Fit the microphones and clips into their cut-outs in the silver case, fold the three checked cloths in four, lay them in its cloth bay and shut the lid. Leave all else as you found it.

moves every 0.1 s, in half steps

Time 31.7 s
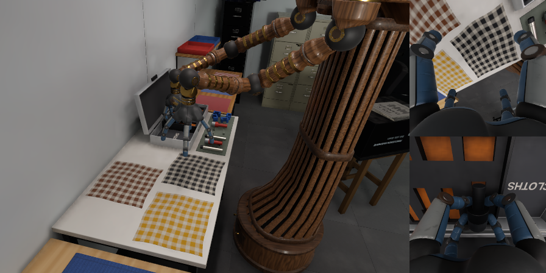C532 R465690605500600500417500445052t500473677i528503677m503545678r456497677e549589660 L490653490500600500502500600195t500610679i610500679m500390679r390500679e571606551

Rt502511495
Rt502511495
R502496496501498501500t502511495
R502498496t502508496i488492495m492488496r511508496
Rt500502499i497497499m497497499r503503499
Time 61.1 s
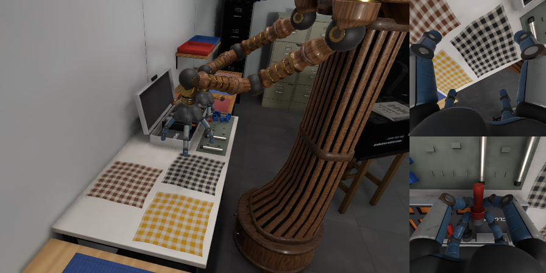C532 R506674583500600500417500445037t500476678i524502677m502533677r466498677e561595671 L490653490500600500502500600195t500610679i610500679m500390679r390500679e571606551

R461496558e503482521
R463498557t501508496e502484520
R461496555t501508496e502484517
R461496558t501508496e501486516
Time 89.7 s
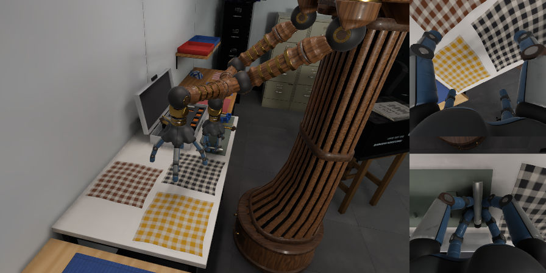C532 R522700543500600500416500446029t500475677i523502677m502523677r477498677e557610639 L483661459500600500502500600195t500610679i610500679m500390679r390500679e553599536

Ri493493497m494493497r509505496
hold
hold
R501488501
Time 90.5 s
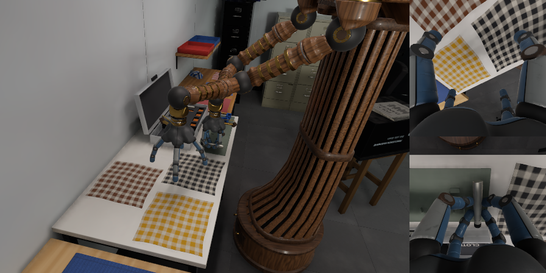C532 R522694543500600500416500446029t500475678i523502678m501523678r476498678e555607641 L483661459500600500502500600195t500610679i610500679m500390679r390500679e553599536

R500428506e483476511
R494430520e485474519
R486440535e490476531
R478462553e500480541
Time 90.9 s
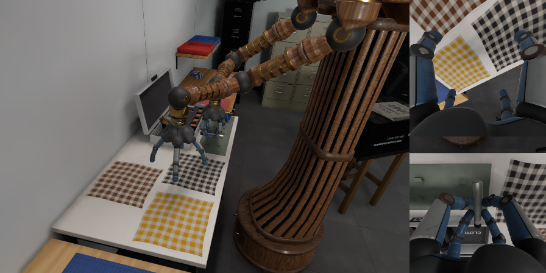C532 R521678547500600500416500446029t500475678i523502677m501523678r476498677e553602647 L483661459500600500502500600195t500610679i610500679m500390679r390500679e553599536

R474482566e508482547
R471494571e511484550
R472498573r509507495e512486549
R472498570e514486544
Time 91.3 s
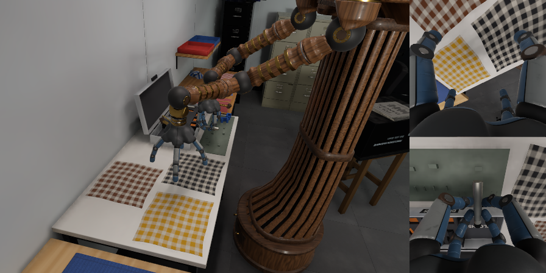C532 R514676563500600500416500445029t500475678i523502677m501523678r476498677e556599658 L483661459500600500502500600195t500610679i610500679m500390679r390500679e553599536

R471498571e514484542 L503498500
R471498571e514484542
R472498570e514486539
R472498570e514486536
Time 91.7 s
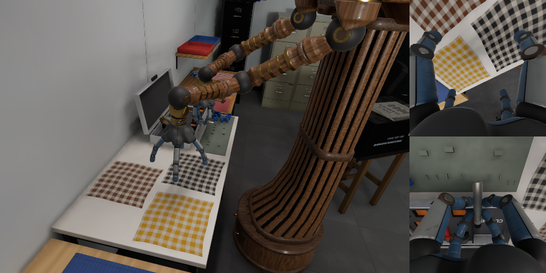C532 R507676579500600500416500445029t500475678i523502677m501523678r476499677e560596668 L483661459500600500502500600195t500610679i610500679m500390679r390500679e553599536

R471498571e513484534
R471498571e513484532
R471498568e513484529
R471496568e510484526
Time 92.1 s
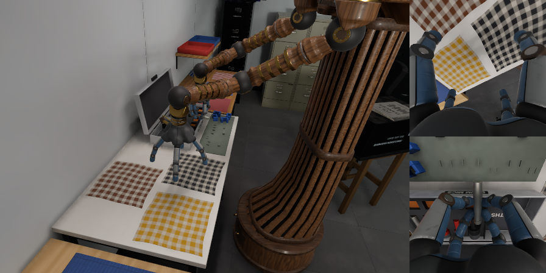C532 R500676594500600500416500445029t500475678i523502677m501523678r476499677e564592677 L483660459500600500502500600195t500610679i610500679m500390679r390500679e553599536

R472496570e510484526
R472498570e509484524
R471498568
R472496570501500501500
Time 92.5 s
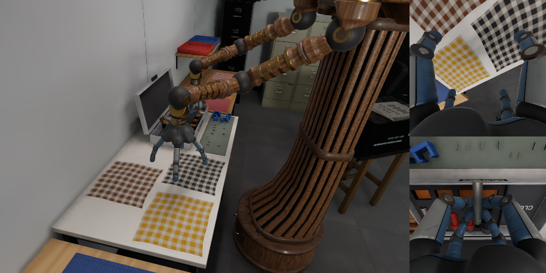C532 R493676610500600500416500445029t500475678i523502677m501523678r476499677e567589683 L483660459500600500502500600195t500610679i610500679m500390679r390500679e553599536

R472498570
R472498570
R472496567e501482513
R471496568e498480513
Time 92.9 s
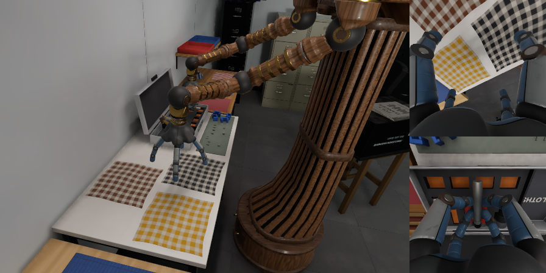C532 R487676626500600500416500445029t500475678i523502677m501523678r476499677e570586687 L483660459500600500502500600195t500610679i610500679m500390679r390500679e553599536

R471496568e498484510
R471498568e498488507
R472498567e496488504
R474510566e493494498
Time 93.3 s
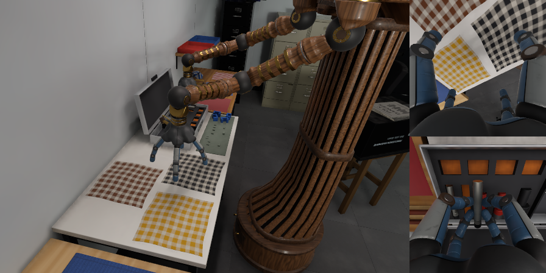C532 R480676642500600500416500445029t500475678i523502677m501523678r476499677e570583690 L483660459500600500502500600195t500610679i610500679m500390679r390500679e553599536

R478524559
R487536536
R495542515
R499536501t501508496m492492496r509508496
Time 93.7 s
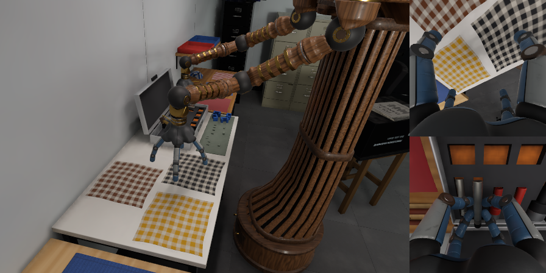C532 R476684651500600500416500445029t500475678i523502677m501523678r476499677e570585688 L483660459500600500502500600195t500610679i610500679m500390679r390500679e553599536

R501522499
R503508497
hold
hold
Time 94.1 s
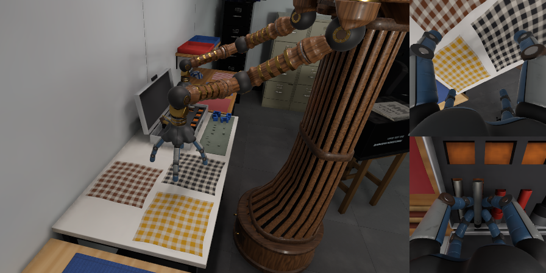C532 R476687651500600500416500445029t500475678i523502677m501523678r476499678e570587687 L483660459500600500502500600195t500610679i610500679m500390679r390500679e553599536

hold
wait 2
R502496496
hold
hold
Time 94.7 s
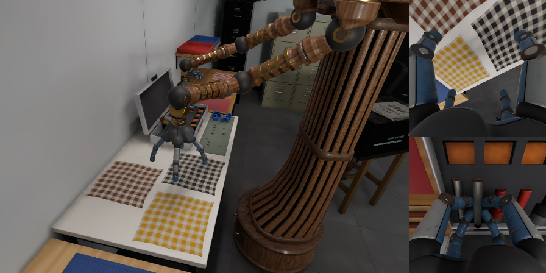C532 R476687651500600500416500445029t500475678i523502677m501523678r476499678e570587687 L483660459500600500502500600195t500610679i610500679m500390679r390500679e553599536

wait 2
R501500499
R500502497
R500504494
R502506496
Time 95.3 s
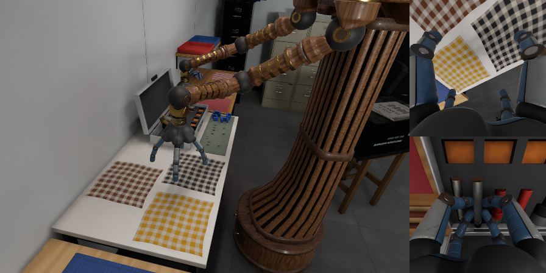C532 R476688651500600500416500445029t500475678i523502677m501523678r476499678e569587686 L483660459500600500502500600195t500610679i610500679m500390679r390500679e553599536

R501508499
R501506499
R503504497
hold
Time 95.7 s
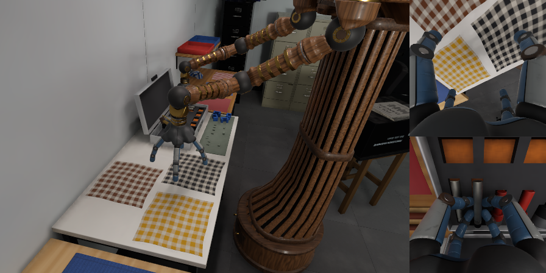C532 R475690651500600500416500445029t500475678i523502677m501523678r476499678e569588686 L483660459500600500502500600195t500610679i610500679m500390679r390500679e553599536

hold
R501498499
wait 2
Rt500504498i496496498m496496498r505504498
Rt500501500i499500500m500500501r501500500
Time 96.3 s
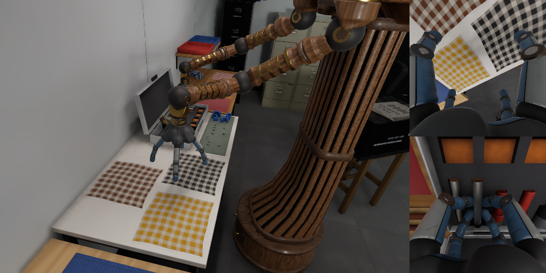C532 R475691651500600500416500445029t500475678i523502677m502523678r476499678e569588685 L483660459500600500502500600195t500610679i610500679m500390679r390500679e553599536

Rt500499500i501500500m500501500r499500500
Rt500498500i502499500m500502500r498501500
Rt500498500i502499500m499503500r498501500
Rt500497500i503499500m499503500r497501500
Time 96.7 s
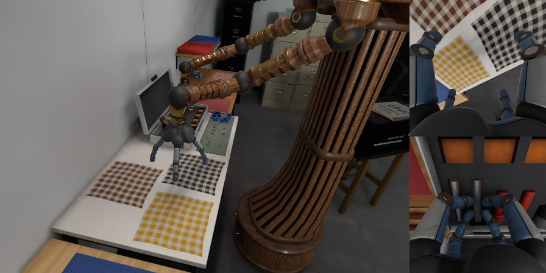C532 R475691651500600500416500445033t500473678i525502678m502525678r474499678e569588685 L483660459500600500502500600195t500610679i610500679m500390679r390500679e553599536

Rt500496500i504500500m500504500r496500500
Rt500496500
Rt500498500
Rm500501500
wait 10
R503490497
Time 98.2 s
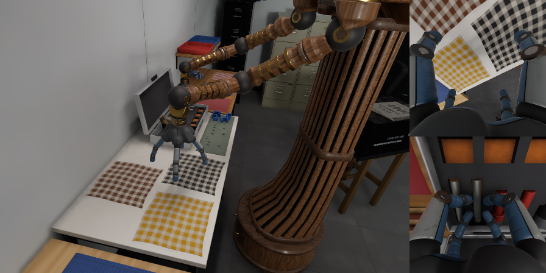C532 R475691651500600500416500445040t500469678i529502678m502529678r471499678e569588685 L483660459500600500502500600195t500610679i610500679m500390679r390500679e553599536

R503480497e490486501
R501468499i502499500m499503500r498501500
R504456499t500499501i503499501m499503501r498501501
R510446496i503498501m499503501r498501501
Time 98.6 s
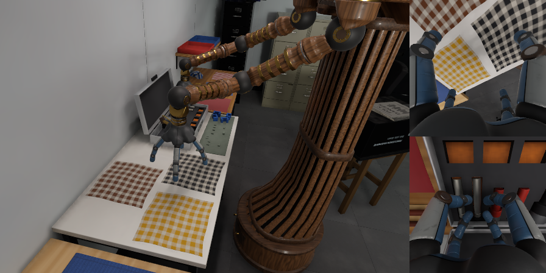C532 R476684651500600500416500446042t500469678i530501678m501531678r469499678e570585688 L483661459500600500502500600195t500610679i610500679m500390679r390500679e553599536

R519444494t500499501i502499501r498501501
R537454490499506499500
R551466488499510499500e525494524
R560480485500510500500
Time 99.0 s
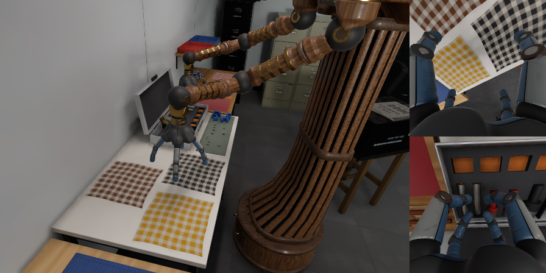C532 R483675649500600500414500449045t500468679i532500679m501532679r468500679e575582694 L483661459500600500502500600195t500610679i610500679m500390679r390500679e553599536

R563490485501510499500
R564496484500510497500
R561496484499510499500
R557498485499510499500e528508512
